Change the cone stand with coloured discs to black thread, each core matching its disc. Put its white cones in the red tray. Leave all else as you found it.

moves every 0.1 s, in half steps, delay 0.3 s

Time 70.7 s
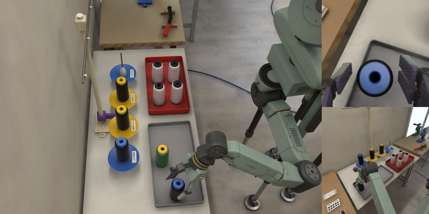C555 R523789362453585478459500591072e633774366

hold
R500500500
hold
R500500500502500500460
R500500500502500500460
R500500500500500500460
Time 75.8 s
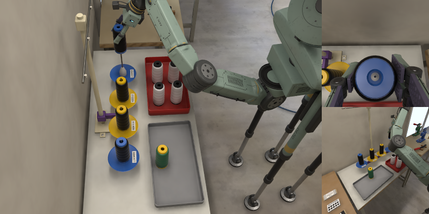C555 R464734501448586497495500600049e541723437

R500560500
R500580500
R500592500
R500594500
R500584500
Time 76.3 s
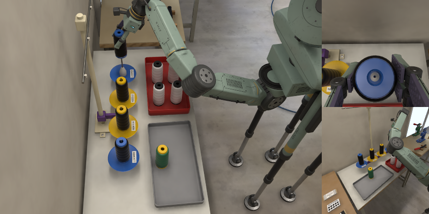C555 R464744501448585497495500600049e540726434

R500574500
R502560500
R502548500
R500532500
R500522500
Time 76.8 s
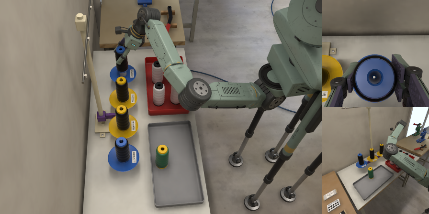C555 R464767501448586497495500600049e538736427

R500510500
hold
hold
R500500500500500500531
hold
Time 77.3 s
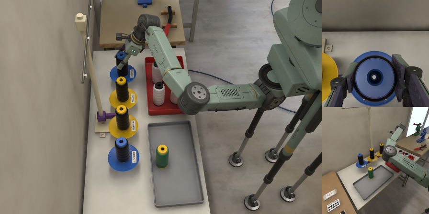C555 R464773501448586497495500600049e537740425

hold
hold
hold
hold
hold
hold
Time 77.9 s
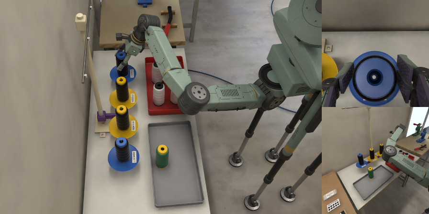C555 R464773502448586497495500600069e537740425

R502492500
R508476500
R518454500e505482503
R529432500e509470504
R543424502e513464502
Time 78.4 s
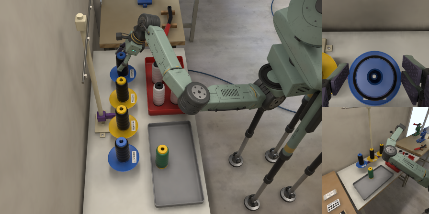C555 R464772502448586498495500600080e537740425

R558428503
R568436505
R574444504
R576452505
R576458503
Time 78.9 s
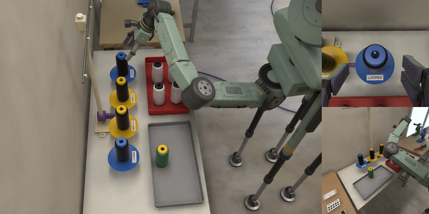C555 R474756502448585498495499600080e540732425

R566466503
R545478503
R527488503
hold
R502500500
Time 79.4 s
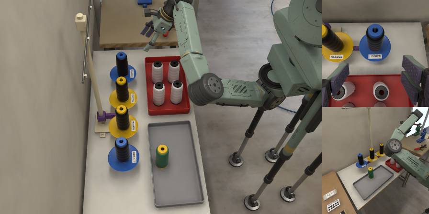C555 R493744503448585498495500600080e545724423

hold
hold
hold
hold
hold
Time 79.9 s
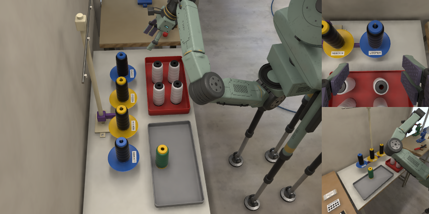C555 R496742503448586497495500600080e546722423

hold
hold
hold
hold
hold
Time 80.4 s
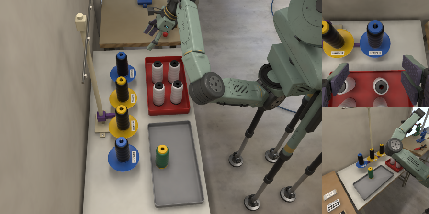C555 R496742503448586497495500600080e546722423

done
